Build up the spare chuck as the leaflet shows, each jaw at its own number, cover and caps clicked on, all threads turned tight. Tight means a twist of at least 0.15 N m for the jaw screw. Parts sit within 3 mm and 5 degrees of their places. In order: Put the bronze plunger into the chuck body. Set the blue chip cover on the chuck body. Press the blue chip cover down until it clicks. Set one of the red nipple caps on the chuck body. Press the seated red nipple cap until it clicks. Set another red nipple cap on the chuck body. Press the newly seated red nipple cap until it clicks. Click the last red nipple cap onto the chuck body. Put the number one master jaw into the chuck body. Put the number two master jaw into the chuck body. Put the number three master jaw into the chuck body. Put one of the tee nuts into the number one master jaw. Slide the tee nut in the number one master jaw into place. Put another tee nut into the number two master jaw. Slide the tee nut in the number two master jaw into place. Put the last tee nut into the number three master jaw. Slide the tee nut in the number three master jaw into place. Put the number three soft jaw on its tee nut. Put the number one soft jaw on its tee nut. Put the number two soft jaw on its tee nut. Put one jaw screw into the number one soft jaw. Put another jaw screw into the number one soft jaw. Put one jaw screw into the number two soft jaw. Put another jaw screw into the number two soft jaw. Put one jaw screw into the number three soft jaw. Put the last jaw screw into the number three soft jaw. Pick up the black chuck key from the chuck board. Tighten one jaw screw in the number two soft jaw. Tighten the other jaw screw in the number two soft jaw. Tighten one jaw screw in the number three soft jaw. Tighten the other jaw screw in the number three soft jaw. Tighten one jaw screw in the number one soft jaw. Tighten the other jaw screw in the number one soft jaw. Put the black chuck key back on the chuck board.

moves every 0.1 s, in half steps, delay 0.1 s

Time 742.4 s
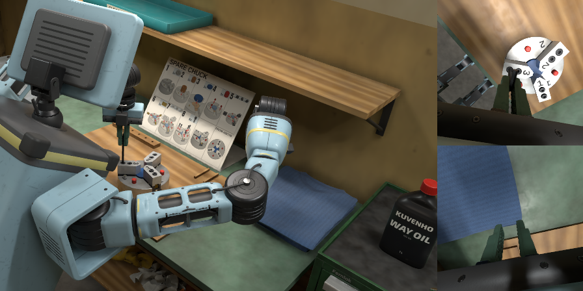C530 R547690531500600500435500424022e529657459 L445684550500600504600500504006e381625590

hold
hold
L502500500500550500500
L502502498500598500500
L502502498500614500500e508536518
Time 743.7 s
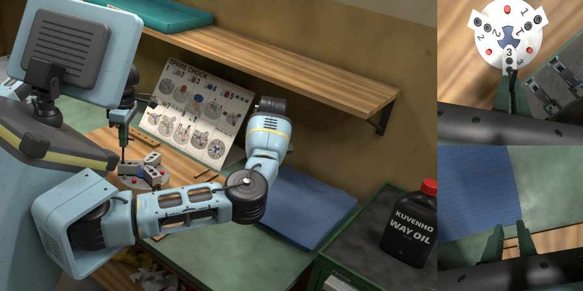C530 R546691531500600500435500424022e529657459 L446684549503600500475501403006e385642596

L498502498500570500500
L500502498500560500500
L500502498498558500500
L498502498498558500500
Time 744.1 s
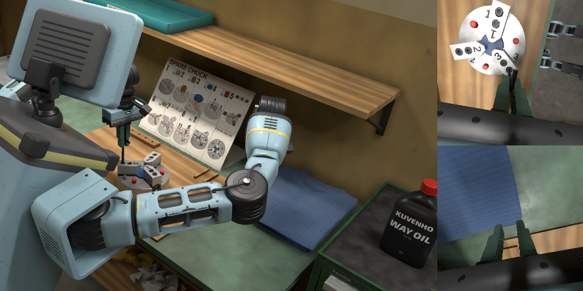C530 R546690531500600500435500424022e529656459 L445685548502600498425501434006e386647597

L498502498500558500500e506510500
L498502498500558500500
L498502498500558500500e498490498
L498502500498556502500e496488498
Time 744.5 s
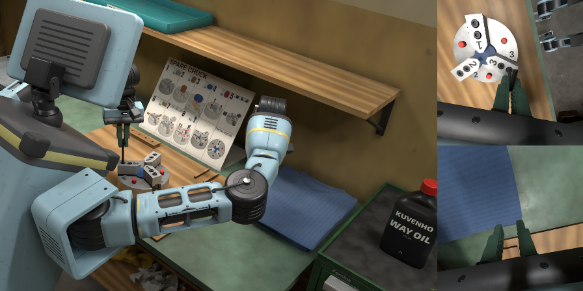C530 R546690531500600500435500424022e529656459 L445685548501600498404500472006e388650598

L498500500498556502500
L498502500500558500500e502504500
L498502500500558500500e496486498
L498502500500558500500
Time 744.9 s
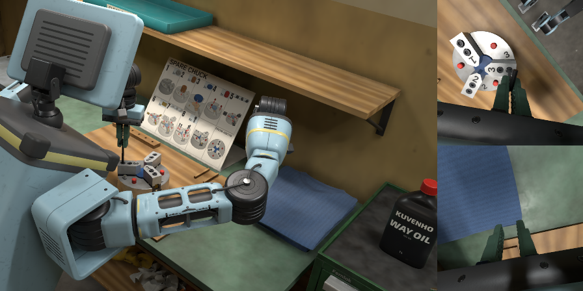C530 R547691531500600500435500424022e529657459 L445685548499600497401500515006e387649597

L498500500500558500500e504506500
L498500500500558500500e506504498
L498502502498558500500e496488498
L498502502498556500500
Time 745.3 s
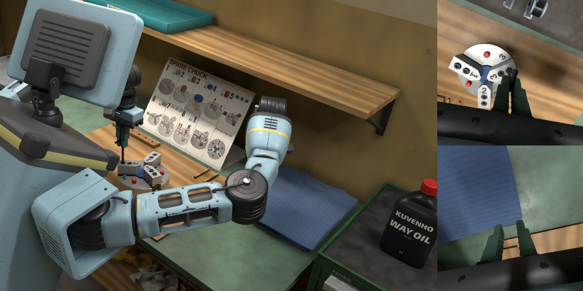C530 R547691531500600500435500424022e529656459 L444685548498600498417500556006e388648597

L498500502500556500500e500500500
L498500500500558500500
L500502502500558502500e500488496
L500502502500558502500
